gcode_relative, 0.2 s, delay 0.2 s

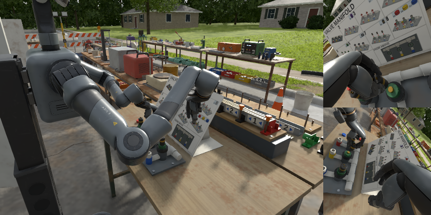R 524 -300 277, 0 0 -100, 42 91 0, 37, tips 16 20 123, 26 74 124, 6 74 125, -13 40 66. L 460 -41 165, 0 1 -100, -95 -32 0, 19, tips 17 -29 123, 25 -64 124, 6 -64 125, -14 -43 56. Base. Camera -14 -903 665, 49 78 -39, 85 -53 0

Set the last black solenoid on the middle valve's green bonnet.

T1 G91 G1 X0.0 Y0.0 Z0.0 A0.0 B0.0 C0.0 S37.6
T2 G91 G1 X-0.1 Y-0.6 Z-1.1 A0.0 B0.0 C0.3 S4.3
